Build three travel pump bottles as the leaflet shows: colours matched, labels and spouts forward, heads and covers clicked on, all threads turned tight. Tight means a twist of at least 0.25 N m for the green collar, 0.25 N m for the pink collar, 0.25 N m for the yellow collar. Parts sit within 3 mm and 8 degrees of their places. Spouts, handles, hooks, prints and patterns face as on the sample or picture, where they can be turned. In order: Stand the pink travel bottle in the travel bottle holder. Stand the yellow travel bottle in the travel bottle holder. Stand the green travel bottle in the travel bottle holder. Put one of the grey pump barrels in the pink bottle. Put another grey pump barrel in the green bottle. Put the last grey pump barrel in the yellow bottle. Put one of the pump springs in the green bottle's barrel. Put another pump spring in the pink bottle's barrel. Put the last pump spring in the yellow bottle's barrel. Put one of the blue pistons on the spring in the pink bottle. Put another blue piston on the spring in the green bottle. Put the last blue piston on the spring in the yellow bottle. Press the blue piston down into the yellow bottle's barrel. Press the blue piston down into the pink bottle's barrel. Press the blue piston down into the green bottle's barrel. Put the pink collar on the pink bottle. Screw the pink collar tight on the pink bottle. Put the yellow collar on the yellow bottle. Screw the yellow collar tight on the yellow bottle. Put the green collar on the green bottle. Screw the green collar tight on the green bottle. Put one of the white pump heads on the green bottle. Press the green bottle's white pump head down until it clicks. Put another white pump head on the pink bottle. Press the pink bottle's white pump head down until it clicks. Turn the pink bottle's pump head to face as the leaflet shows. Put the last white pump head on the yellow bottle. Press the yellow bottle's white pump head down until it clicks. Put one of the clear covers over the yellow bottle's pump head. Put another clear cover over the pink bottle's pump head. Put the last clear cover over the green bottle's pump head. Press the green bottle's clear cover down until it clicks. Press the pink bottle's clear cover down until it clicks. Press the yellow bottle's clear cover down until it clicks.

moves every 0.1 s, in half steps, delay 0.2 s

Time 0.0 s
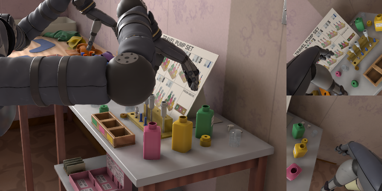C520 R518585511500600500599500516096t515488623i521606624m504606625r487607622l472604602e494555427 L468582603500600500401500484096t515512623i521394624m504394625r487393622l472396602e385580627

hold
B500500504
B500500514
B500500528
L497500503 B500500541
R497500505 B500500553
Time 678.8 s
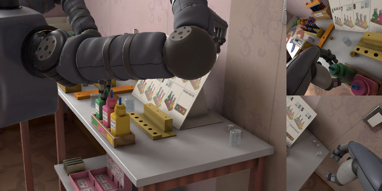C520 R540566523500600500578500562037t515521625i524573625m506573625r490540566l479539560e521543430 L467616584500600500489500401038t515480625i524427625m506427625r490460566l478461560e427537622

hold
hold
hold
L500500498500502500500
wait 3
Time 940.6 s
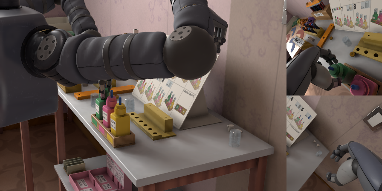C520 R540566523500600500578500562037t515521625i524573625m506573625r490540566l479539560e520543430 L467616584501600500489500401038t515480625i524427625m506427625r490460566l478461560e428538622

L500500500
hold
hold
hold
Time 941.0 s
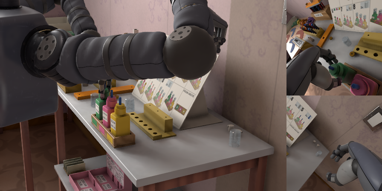C520 R540566523500600500578500562037t515521625i524573625m506573625r490540566l479539560e520543430 L467616584501600500488500401038t515480625i524427625m506427625r490460566l478461560e427538622

hold
hold
L500500500500500502500
hold
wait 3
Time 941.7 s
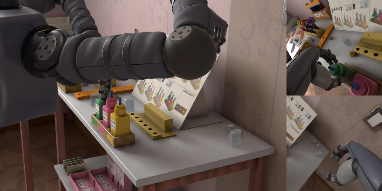C520 R540566523500600500578500562037t515521625i524573625m506573625r490540566l479539560e520543430 L467616584500600500488500401038t515480625i524427625m506427625r490460566l478461560e428538622

hold
L500498500500498500500
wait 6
L498502500500502500500
hold
hold
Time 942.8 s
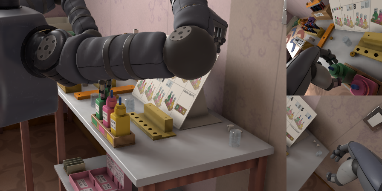C520 R540566523500600500578500562037t515521625i524573625m506573625r490540566l479539560e520543430 L467616584500600500489500401038t515480625i524427625m506427625r490460566l478461560e428538622

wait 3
L500498500
L500498500498498499500
hold
L500500500500500500500
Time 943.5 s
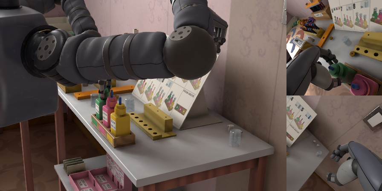C520 R540566523500600500578500562037t515521625i524573625m506573625r490540566l479539560e520543430 L467616584500600500488500401038t515480625i524427625m506427625r490460566l478461560e428538622

hold
hold
hold
hold
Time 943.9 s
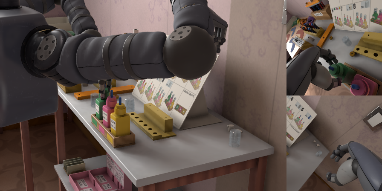C520 R540566523500600500578500562037t515521625i524573625m506573625r490540566l479539560e520543430 L467616584500600499489499401038t515480625i524427625m506427625r490460566l478461560e427538622

hold
L500500498
L500500498502500500500
hold
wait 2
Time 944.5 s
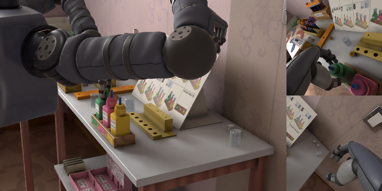C520 R540566523500600500578500562037t515521625i524573625m506573625r490540566l479539560e520543430 L467616584500600500489500401038t515480625i524427625m506427625r490460566l478461560e428538622

hold
L500500502
L500500502500502500500
hold
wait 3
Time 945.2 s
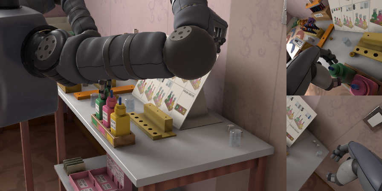C520 R540566523500600500578500562037t515521625i524573625m506573625r490540566l479539560e520543430 L467616584500600500488500401038t515480625i524427625m506427625r490460566l478461560e428538622

hold
L498500500498498500500
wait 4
L500500498
hold
hold
hold
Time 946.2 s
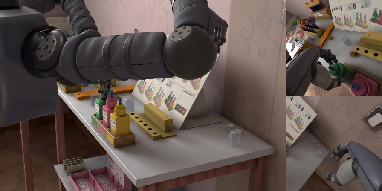C520 R540566523500600500578500562037t515521625i524573625m506573625r490540566l479539560e520543430 L467616584500600500489500401038t515480625i524427625m506427625r490460566l478461560e427538622

hold
hold
L500500500502502500500
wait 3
L500500502
hold
L500500502499498502500
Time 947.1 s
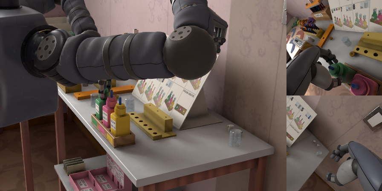C520 R540566523500600500578500562037t515521625i524573625m506573625r490540566l479539560e520543430 L467616584500600500488500401038t515480625i524427625m506427625r490460566l478461560e428538622

hold
hold
hold
hold
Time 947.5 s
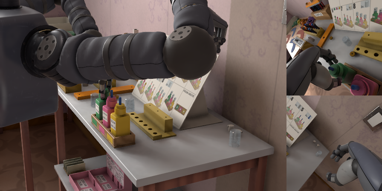C520 R540566523500600500578500562037t515521625i524573625m506573625r490540566l479539560e520543430 L467616584499600500489500401038t515480625i524427625m506427625r490460566l478461560e428538622

hold
L500498498501500498500
hold
L500500498
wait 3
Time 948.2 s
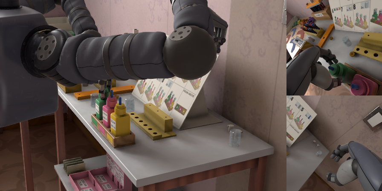C520 R540566523500600500578500562037t515521625i524573625m506573625r490540566l479539560e520543430 L467616584500600500489500401038t515480625i524427625m506427625r490460566l478461560e428538622

hold
hold
hold
L499500502
L499500502498500500500
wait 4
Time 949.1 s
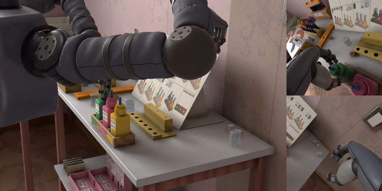C520 R540566523500600500578500562037t515521625i524573625m506573625r490540566l479539560e520543430 L467616584500600500489500401038t515480625i524427625m506427625r490460566l478461560e427538622

hold
L500498498
hold
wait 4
L500502500
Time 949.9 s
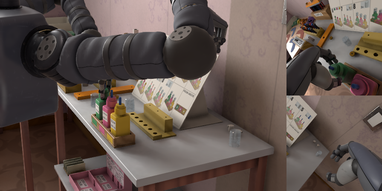C520 R540566523500600500578500562037t515521625i524573625m506573625r490540566l479539560e520543430 L467616584500600500489500401038t515480625i524427625m506427625r490460566l478461560e427538622

L500502502502502500500
hold
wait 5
L500500498498498500500
hold
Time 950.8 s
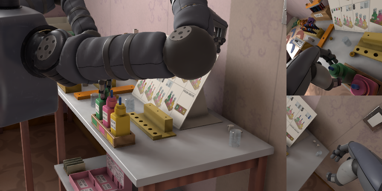C520 R540566523500600500578500562037t515521625i524573625m506573625r490540566l479539560e520543430 L467616584500600500488500401038t515480625i524427625m506427625r490460566l478461560e428538622

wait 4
L498498500
L499498502501500498500
hold
hold
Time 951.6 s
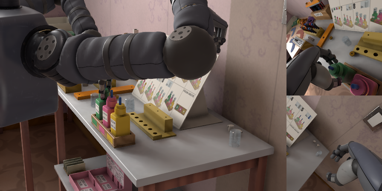C520 R540566523500600500578500562037t515521625i524573625m506573625r490540566l479539560e520543430 L467616584500600500489500401038t515480625i524427625m506427625r490460566l478461560e428538622

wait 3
L500500500500500502500
hold
L500500498499500502500
hold
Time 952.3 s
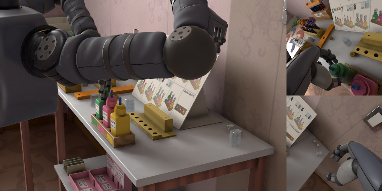C520 R540566523500600500578500562037t515521625i524573625m506573625r490540566l479539560e520543430 L467616584500600500489500401038t515480625i524427625m506427625r490460566l478461560e428538622

L500500500500500500500
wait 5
L500502500
L500502500500500498500
hold
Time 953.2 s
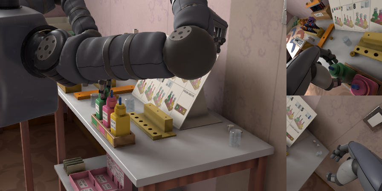C520 R540566523500600500578500562037t515521625i524573625m506573625r490540566l479539560e520543430 L467616584500600500489500401038t515480625i524427625m506427625r490460566l478461560e428538622

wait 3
L500498500
hold
L499498502
hold
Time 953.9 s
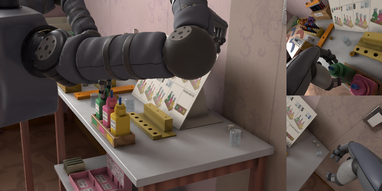C520 R540566523500600500578500562037t515521625i524573625m506573625r490540566l479539560e520543430 L467616584500600500489500401038t515480625i524427625m506427625r490460566l478461560e428538622

L500500500
hold
hold
hold
hold
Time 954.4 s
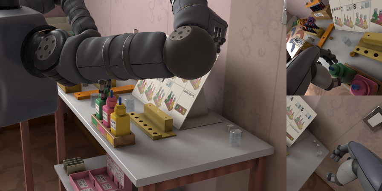C520 R540566523500600500578500562037t515521625i524573625m506573625r490540566l479539560e520543430 L467616584500600500489500401038t515480625i524427625m506427625r490460566l478461560e427538622

L500500500502502500500
L500500498
hold
hold
hold
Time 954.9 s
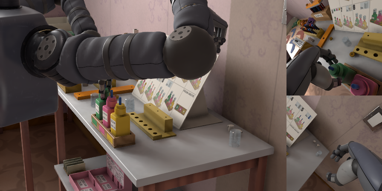C520 R540566523500600500578500562037t515521625i524573625m506573625r490540566l479539560e520543430 L467616584501600501488501401038t515480625i524427625m506427625r490460566l478461560e428538622

hold
hold
L500500500499498502500
hold
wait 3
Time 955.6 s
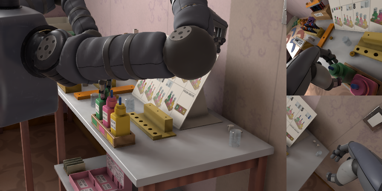C520 R540566523500600500578500562037t515521625i524573625m506573625r490540566l479539560e520543430 L467616584499600500489500401038t515480625i524427625m506427625r490460566l478461560e428538622

L499500502
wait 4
L500500500500500498500
hold
L500500498
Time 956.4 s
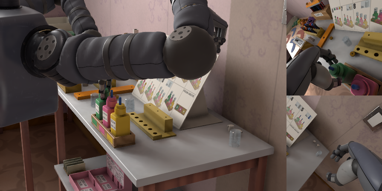C520 R540566523500600500578500562037t515521625i524573625m506573625r490540566l479539560e520543430 L467616584499600500489500401038t515480625i524427625m506427625r490460566l478461560e428538622

hold
hold
hold
hold
hold
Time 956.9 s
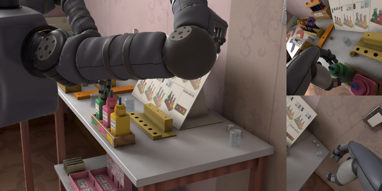C520 R540566523500600500578500562037t515521625i524573625m506573625r490540566l479539560e520543430 L467616584500600500489500401038t515480625i524427625m506427625r490460566l478461560e428538622

hold
L500498502500502500500
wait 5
L498500499500498500500
L498502499
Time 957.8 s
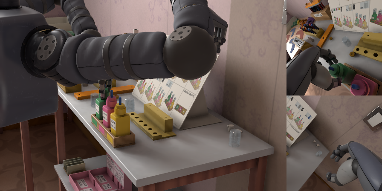C520 R540566523500600500578500562037t515521625i524573625m506573625r490540566l479539560e520543430 L467616584500600500488500401038t515480625i524427625m506427625r490460566l478461560e427538623

hold
hold
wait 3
L500498500500500502500
hold
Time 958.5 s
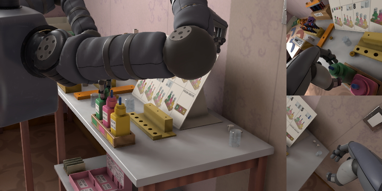C520 R540566523500600500578500562037t515521625i524573625m506573625r490540566l479539560e520543430 L467616584500600500489500401038t515480625i524427625m506427625r490460566l478461560e427538622

hold
L500500500
hold
hold
L500500500
hold
hold
hold
L500500500
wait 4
L500500500500500498500
hold
hold
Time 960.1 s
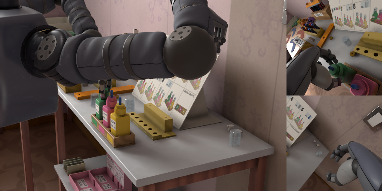C520 R540566523500600500578500562037t515521625i524573625m506573625r490540566l479539560e520543430 L467616584500600500489500401038t515480625i524427625m506427625r490460566l478461560e428538622

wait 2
L498500500
L499500502502502500500
hold
L500500500500500500500
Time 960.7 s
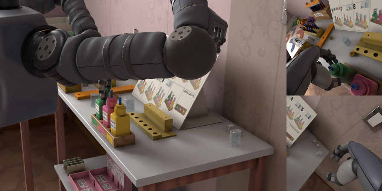C520 R540566523500600500578500562037t515521625i524573625m506573625r490540566l479539560e520543430 L467616584500600500489500401038t515480625i524427625m506427625r490460566l478461560e427538622

Le501494498
hold
hold
hold
